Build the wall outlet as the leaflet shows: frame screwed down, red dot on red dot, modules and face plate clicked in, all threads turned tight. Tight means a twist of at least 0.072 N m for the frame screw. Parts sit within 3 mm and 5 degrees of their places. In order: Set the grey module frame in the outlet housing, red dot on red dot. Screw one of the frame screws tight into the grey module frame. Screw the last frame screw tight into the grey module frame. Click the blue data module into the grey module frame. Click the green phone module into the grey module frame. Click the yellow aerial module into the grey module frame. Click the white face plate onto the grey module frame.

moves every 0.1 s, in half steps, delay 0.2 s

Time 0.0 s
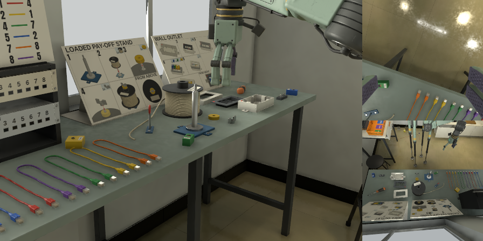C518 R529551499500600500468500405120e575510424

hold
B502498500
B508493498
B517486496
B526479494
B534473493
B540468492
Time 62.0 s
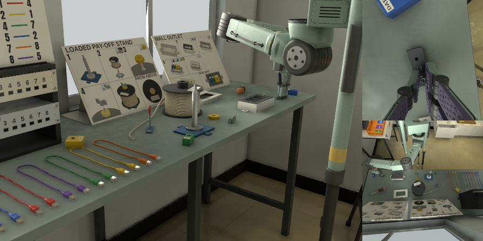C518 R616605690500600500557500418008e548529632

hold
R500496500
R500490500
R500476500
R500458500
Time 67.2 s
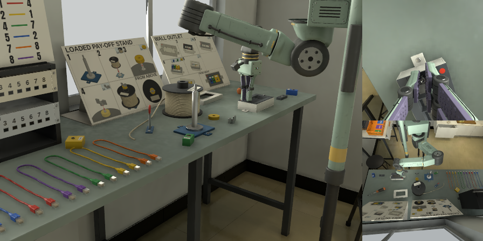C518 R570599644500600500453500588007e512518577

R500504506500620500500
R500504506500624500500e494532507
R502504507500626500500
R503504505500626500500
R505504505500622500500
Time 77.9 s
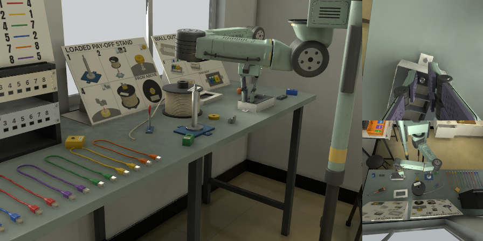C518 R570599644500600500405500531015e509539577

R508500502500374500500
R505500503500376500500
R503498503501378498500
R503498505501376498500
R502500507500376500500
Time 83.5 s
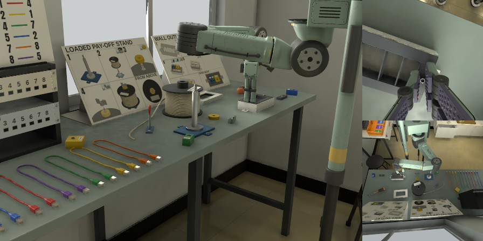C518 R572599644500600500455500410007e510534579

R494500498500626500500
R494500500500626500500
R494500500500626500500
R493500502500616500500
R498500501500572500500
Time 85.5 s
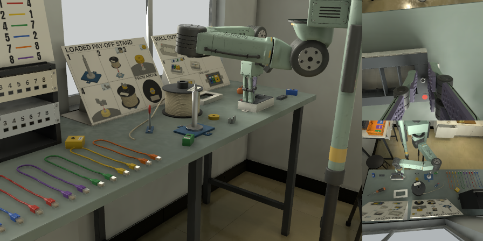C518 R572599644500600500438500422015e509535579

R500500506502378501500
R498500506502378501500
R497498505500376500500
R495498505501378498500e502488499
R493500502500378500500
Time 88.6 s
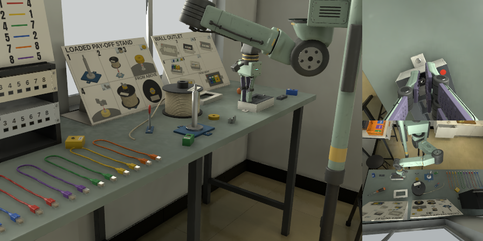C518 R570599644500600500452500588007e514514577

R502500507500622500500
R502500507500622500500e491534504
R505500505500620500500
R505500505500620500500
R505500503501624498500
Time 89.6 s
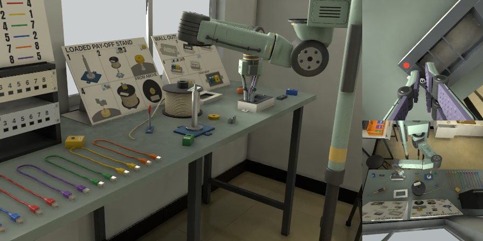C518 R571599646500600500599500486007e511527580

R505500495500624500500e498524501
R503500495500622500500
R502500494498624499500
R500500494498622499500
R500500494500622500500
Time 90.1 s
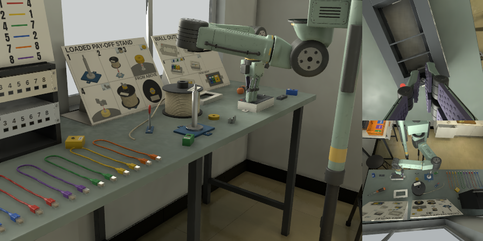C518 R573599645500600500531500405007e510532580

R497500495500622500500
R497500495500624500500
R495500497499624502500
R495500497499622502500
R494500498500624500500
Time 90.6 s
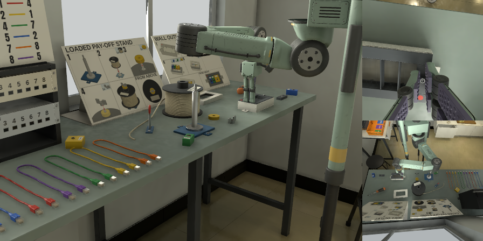C518 R572599644501600500436500423007e509535579

R494500500500622500500e497516495
R493500502500622500500
R493500502500616500500
R497500503502572501500
R499500502502528501510
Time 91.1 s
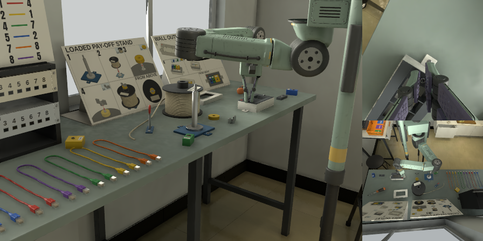C518 R571600643500600500403500523007e509538578

R500500500500506500508
R500500500
hold
R500500500500490500500
R502498499500450500500
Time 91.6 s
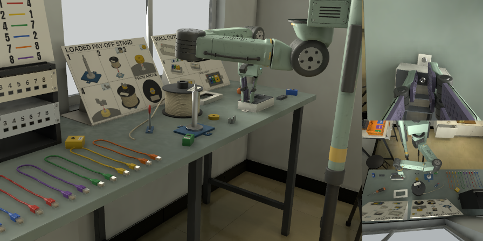C518 R570599644500600500415500553015e509539577

R504498499500406500500
R506498500500382500500e501496504
R506498500500376500500
R506500502500376500500
R506500502500376500500
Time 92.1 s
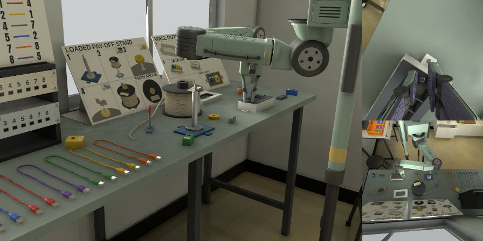C518 R571599644500600500400500500015e509537578

R505500505500378500500
R505500505500376500500
R502500507500378500500
R500500506502376501500
R500500506502376501500
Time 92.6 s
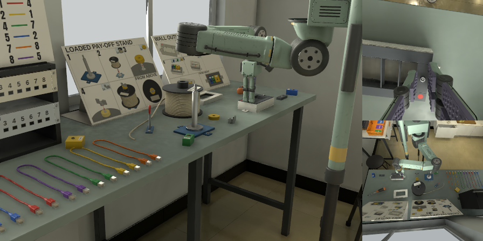C518 R572599644500600500456500410015e510534579

R498500506500378500500
R497498505500376500500e502488501
R497498503500378500500
R495500503500376500500
R493500502500378500500
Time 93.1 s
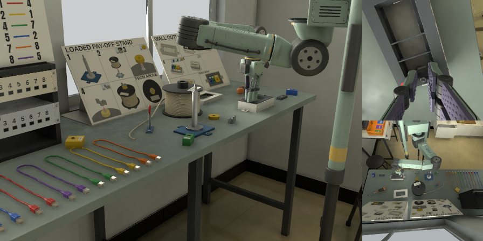C518 R572599646500600500571500429015e511529581

R493500502502376501500
R494500500502378501500
R494500498501378498500
R495500497501376498500e502484492
R495500497500376500500
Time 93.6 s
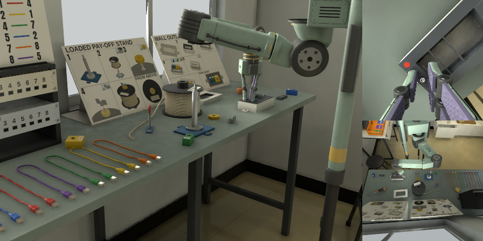C518 R571599647500600500598500521015e511524580

R495500495500378500500
R498500493500378500500
R500500494500378500500
R502500494500378500500
R502500494500384500500e507478496
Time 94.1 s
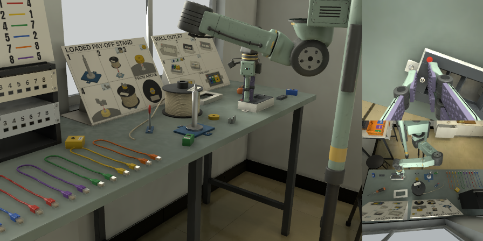C518 R570599645500600500524500597015e512518578

R501500496500426500500
R501500498500472500500
hold
hold
R500502500
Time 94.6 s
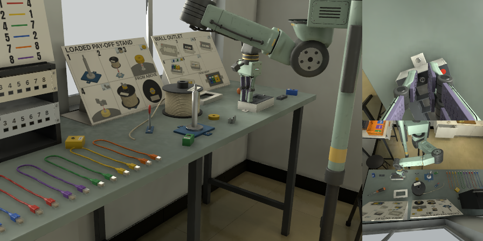C518 R570599644500600500450500586015e514513577

R500504500500500500484
R500504500
hold
hold
hold
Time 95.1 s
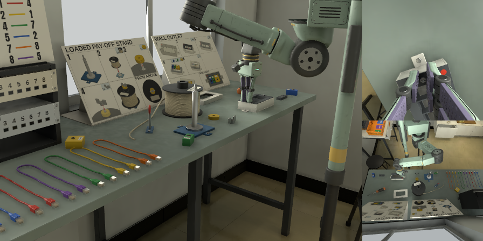C518 R570600644500600500450500586008e514513577

hold
hold
hold
R500502500500508500500
R499502502500544500500
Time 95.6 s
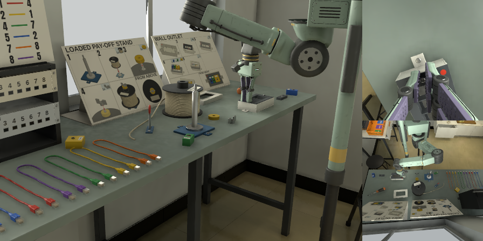C518 R570600644500600500450500586007e514513577

R499504504500584500500
R498504506500606500500
R500506506500614500500
R500506506500614500500
R502506507500610500500
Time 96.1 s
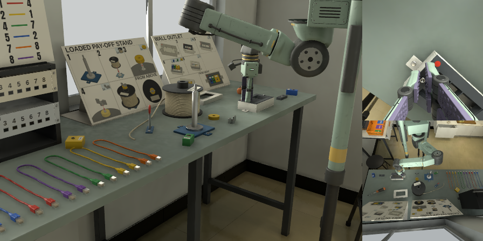C518 R570600645500600500508500600007e513517578

R503506505500612500500
R505506505500614500500
R505506503500612500500
R505506503500614500500e494528507
R506508502500614500500
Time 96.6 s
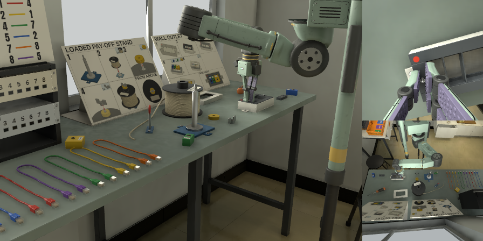C518 R570600646500600500588500548007e512522579

R506510502500608500500
R506510500500594500500
R504510499500576500500
R504510499500564500500
R502510499500562500500
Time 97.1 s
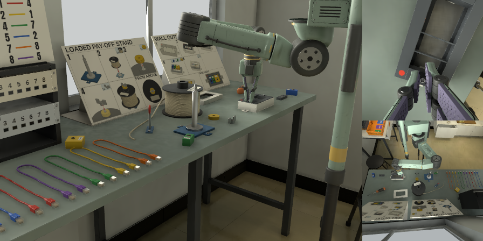C518 R572600646500600500592500460007e511527580

R502510499500560500500
R501510496500562500500
R501510496500562500500
R501510496500560500500
R501510496500562500500
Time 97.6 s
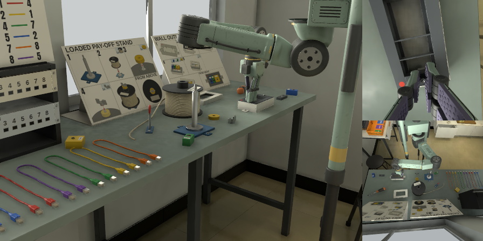C518 R573600646500600500558500418007e511529581

R499510496500564500500e497520497
R499510496500564500500
R499510498500562500500
R499510498500562500500
R497510497500562500500
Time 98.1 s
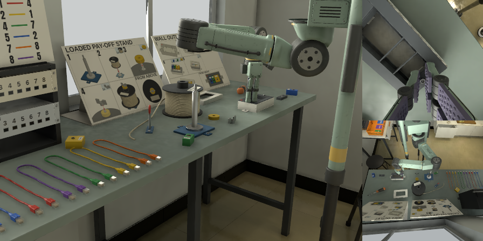C518 R573600645500600500508500400007e510531580

R497510497500562500500
R497510497500564500500
R496510499499562502500
R496510499499562502500
R496510499500562500500
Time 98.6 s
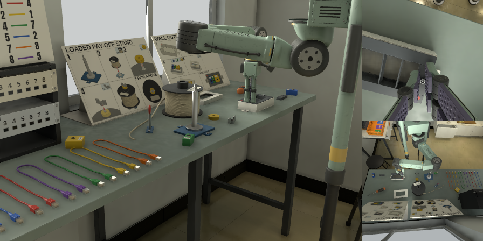C518 R573600644500600500450500413007e510533579

R496510499500562500500
R496510499500562500500
R496510499500562500500
R498510499500564500500
R498510499498558499500
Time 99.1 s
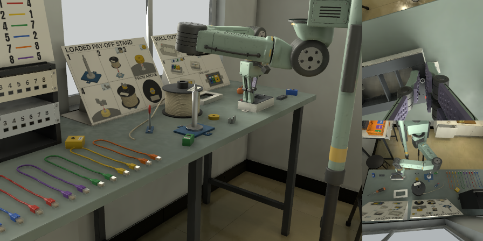C518 R572600644500600501413500451007e509534578

R498510499498536499500
R500510500500516500500
hold
hold
R500510500500522500500
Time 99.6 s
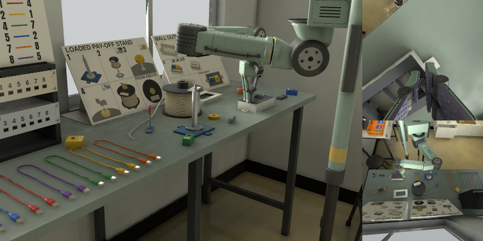C518 R571600643500600500403500477007e509535578

R498510499500544500500e500514500
R498510501498554499500e499516502
R498510499498556499500
R498510499499558502500
R498510499500556500500
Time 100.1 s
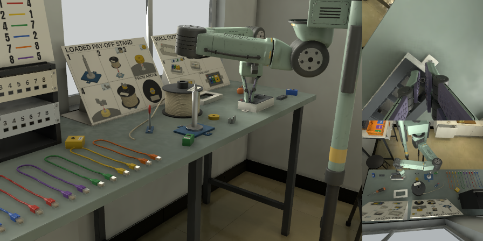C518 R571600644500600500400500506007e509536577

R498510501500556500500
R498510499500552500500
R498510499499534502500
hold
hold
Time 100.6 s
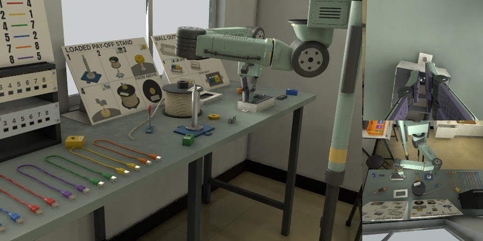C518 R570600644500600501414500550007e509537577

R499510498498502499510
R499510498498500499508
hold
hold
R498506499
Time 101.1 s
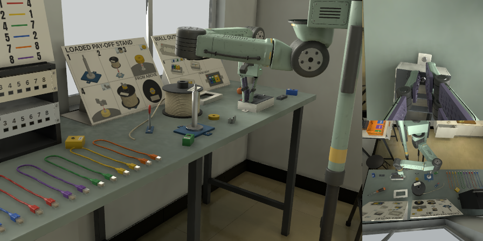C518 R570600644500600501415500552012e509537577

R498488499
R501466502498496499540
R513450514500470500540
R526448527500440500540
R542456544500416500540
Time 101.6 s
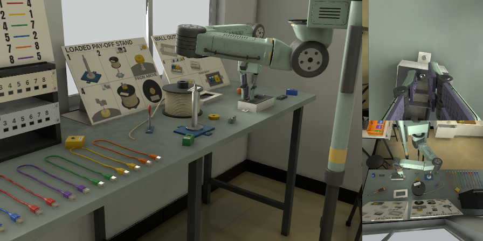C518 R571595644501600500413500550018e509536577

R553464557500406500538
R563472566500402500500
R566478571500402500500
R566484571500402500500
R568488573502404499500
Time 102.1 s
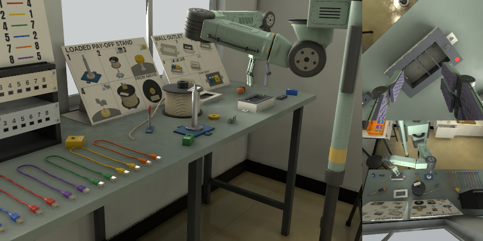C518 R583585658500600500403500474060e516525593

R571490576502404499500
R573492579502402501500
R571498576500402500500
R571500576502402499500
R573504579502402499500
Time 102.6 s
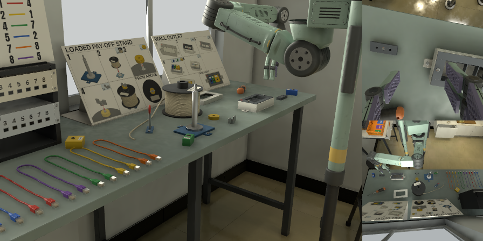C518 R602582677499600499458499409067e533517615

R573506579502402501500
R571512576502402501500
R569516576502402501500
R566522571502404501500
R562528566502408501500
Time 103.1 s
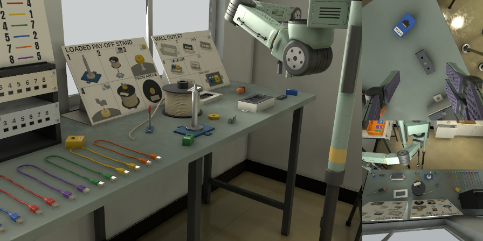C518 R621584697500600499544499410067e555515632

R547536551504428501500
R532544537504448499500
R513546520502474499500
R502540507
R500524500
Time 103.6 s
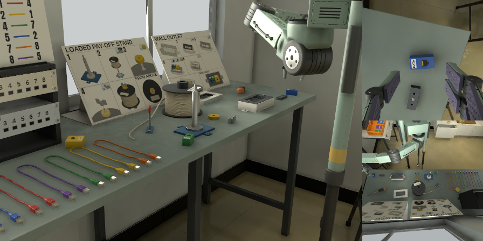C518 R633593711500600500590500456067e576522642

R498508499502500501500
hold
R498500499
R500504500
R498516499500496500500
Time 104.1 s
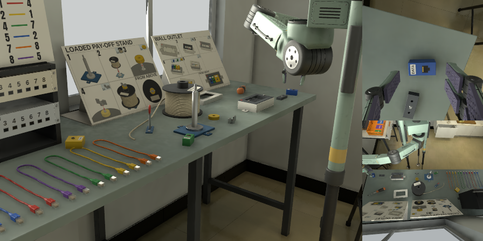C518 R633596711500600500590500456067e575524642

R498528501500494500500
R498530501
R500526500500498500500
R500522500
R500520500
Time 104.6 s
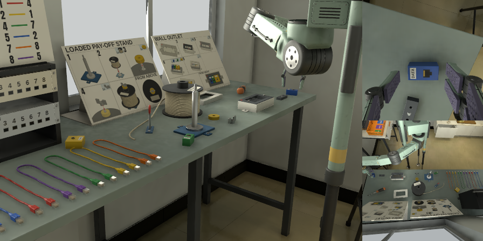C518 R633601712500600500591500459067e575526643

R500512500
hold
hold
R500500500500500500470
hold
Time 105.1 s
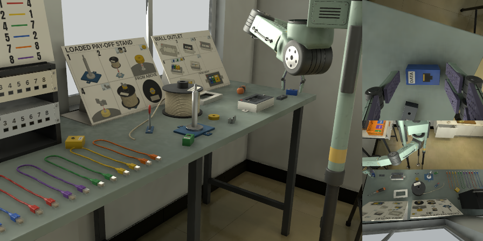C518 R633605711500600500591500459067e575528643

hold
hold
hold
hold
hold
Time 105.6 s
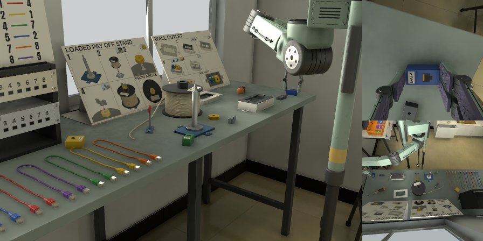C518 R633605711500600500591500459049e575528643

hold
R500498500
R500488500
R500474500
R500458500
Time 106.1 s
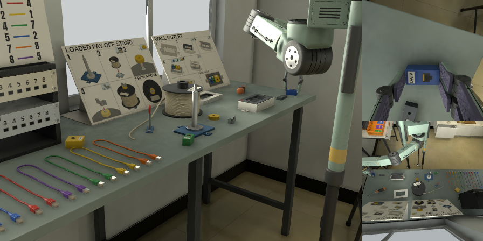C518 R633604711500600500591500459049e575528643

R500446500
R500446500
R498458499
R500476500
hold
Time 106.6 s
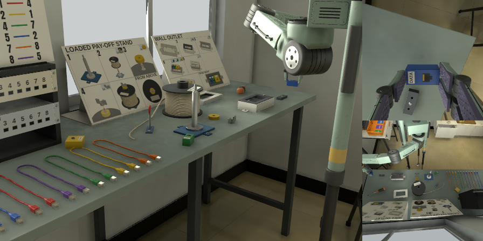C518 R633593711500600500591500459049e575522642

hold
hold
R487480488500502500500
R472458472500506500500
R450450448500510500500
R432460427498512499500e406468455
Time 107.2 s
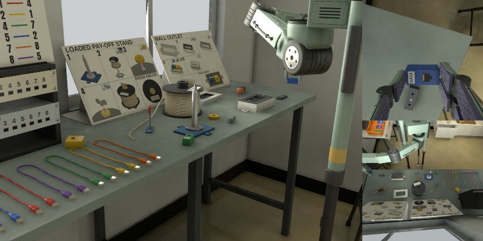C518 R632590711500600500591500459049e574520641

R419470415498512499500e390484445
R417478414498510499500e391510443
R417486412498510499500e397514436
R415492412496510501500e405502428
R414498410496512501500
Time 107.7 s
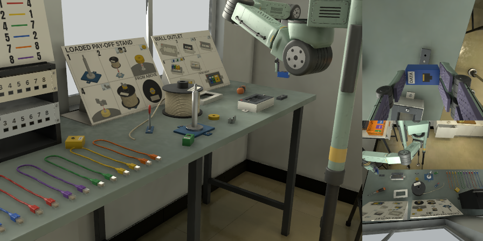C518 R615580692500600501587501450049e550514629

R416500410498512501500
R416506410498512499500
R415510412498510499500
R417520412498510499500
R422528418498510501500
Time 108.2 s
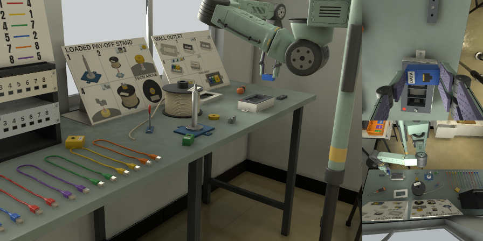C518 R593579669500600501581501442049e527513606

R440538437498510501500
R458546456
R477546476498504499500
R492536492
R498520499
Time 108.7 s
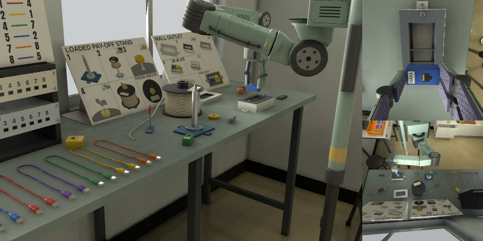C518 R576587651500600500576500435049e515518584

hold
R500500500
hold
R500502500
R500510500500498500500
R500518500500496500500
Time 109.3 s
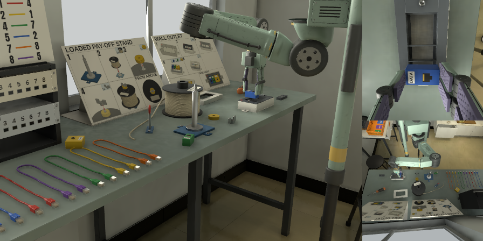C518 R575592650500600500576500435049e513520584

R500520500
R500520500
R500520500
R500520500
R500522500
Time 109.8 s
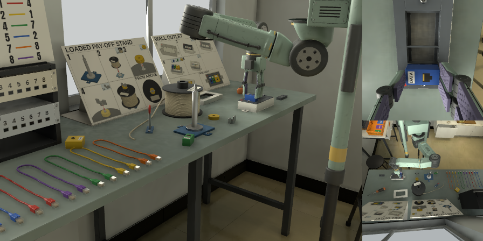C518 R575596650500600500577500436049e513522584

R500526500
hold
hold
R500506500
R500498500
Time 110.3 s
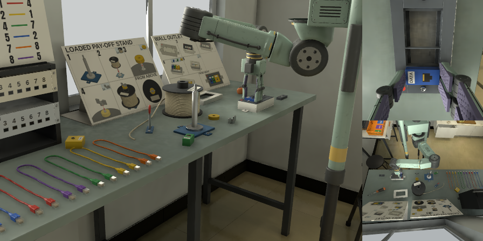C518 R575599650500600500577500436049e513523585

hold
hold
R500498500500500500519
hold
hold
hold
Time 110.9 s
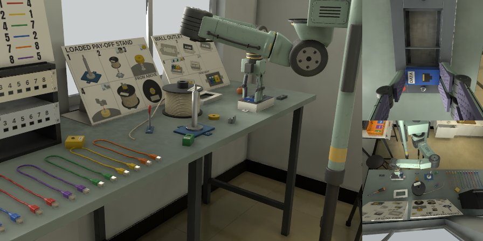C518 R575599650500600500577500436049e513523585

hold
hold
R500496500
R500478500
R495462495500496500500
